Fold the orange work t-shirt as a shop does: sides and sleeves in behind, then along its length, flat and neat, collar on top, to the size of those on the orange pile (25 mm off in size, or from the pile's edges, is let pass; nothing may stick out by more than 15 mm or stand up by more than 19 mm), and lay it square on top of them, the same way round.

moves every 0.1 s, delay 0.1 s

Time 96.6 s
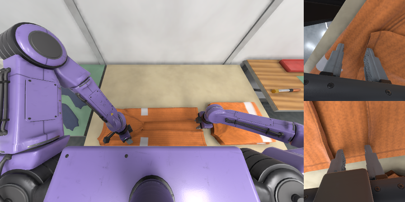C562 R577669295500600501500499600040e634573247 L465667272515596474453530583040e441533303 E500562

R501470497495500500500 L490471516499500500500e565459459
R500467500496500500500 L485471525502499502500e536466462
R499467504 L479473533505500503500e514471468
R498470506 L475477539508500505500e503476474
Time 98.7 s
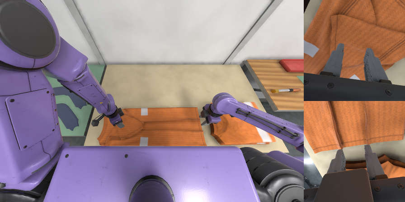C562 R577651297500600495500505600040e633576241 L452651294507599488451514586040e454514285 E500562

R499500502 B499500498
R499500502 L501500501 B499500496
R499500502 L502500501500501500500 B499500495
R498500503500499500500 L503500501 B499500493
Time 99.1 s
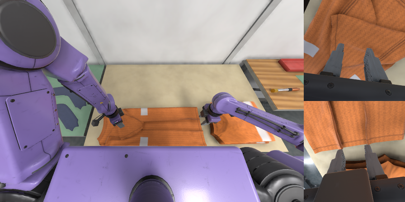C562 R577651298500600495500505600040e634575242 L453651294507599488451514586040e455514285 E500562

R497500505 L502500501 B498500492
R496500507500498500500 L502500501500501500500 B498500491
R495499508 B497500490
R495499509500498500500 L502500501500501500500 B497500488
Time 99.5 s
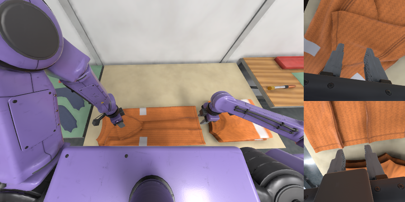C562 R576651300500600495499505600040e633572246 L454651294507599488452514587040e456514285 E500562

R494500510500498500500 L502500501 B497500487
R493500511500497500500 L502500502500501500500 B497500486
R491500513500497500500 L502500502 B496500485
R490500514500496500500 B496500484
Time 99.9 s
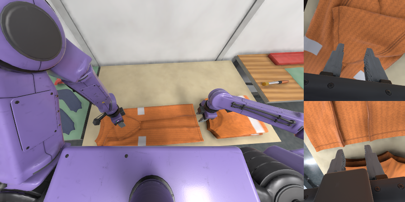C562 R573651303500600494496506600040e632568254 L454651295507599488453514587040e456515284 E500562

R489499515500496500500 L501500500 B496500483
R488499515500496500500e492489526 L501500501 B495500482
R487500516500496500500 L502500501500501500500 B495500481
R487500516500496500500 B495500480
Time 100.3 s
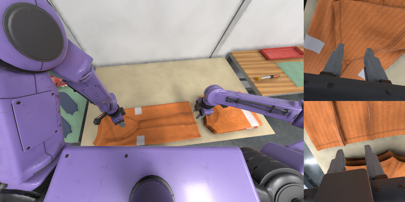C562 R570651308501600494491506599040e630563263 L455651295507599488453514587040e457515284 E500562

R486500518501495501500 L502499501 B495500480
R485500519501495501500 B495500479
R483500519501495500500 L501500501 B495500478
R483500519500495500500 L501500501500501500500 B494500477
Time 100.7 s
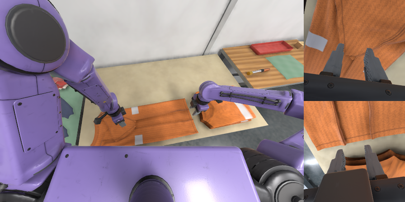C562 R565651315501600495486505599040e625559273 L455651295506599488454514588040e458515284 E500562

R482499519500494500500 B494500477
R481499519500494500500 L501500500 B494500476
R480499520500494500500 B494500475
R479500520500494501500 B494500475
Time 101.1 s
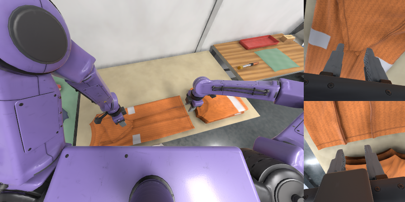C562 R559651321502600495479506598040e619557282 L456651296506599488454514588040e458515284 E500562

R479500520500494501500 B494500475
R478500520501494501500 L500500500 B493500475
R477500520501494500500 B493500475
R476499519501494500500 B494500475
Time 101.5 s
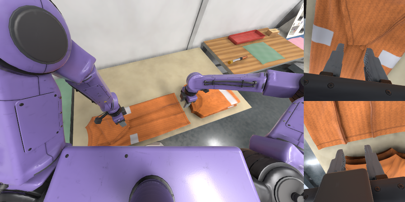C562 R552651328502600495472506596040e612556290 L456651296506599487454514588040e458515284 E500562

R476499519500493500500e479504520 B494500475
R475500519500493500500e479505519 L500500501 B494500475
R475500518500493500500e478504518 B494500475
R475500517500494501500 B494500475
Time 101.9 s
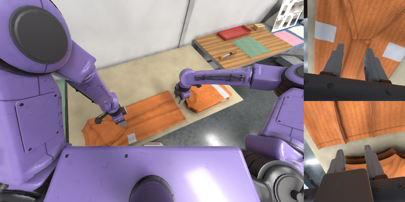C562 R543651334503600495464506593040e604557297 L456651296506599487454514588040e459515284 E500562

R475500516500494501500 B493500475
R474500516500494501500 B494500476
R474500515501494500500 B494500477
R474499515501494500500 L499500500 B494500477
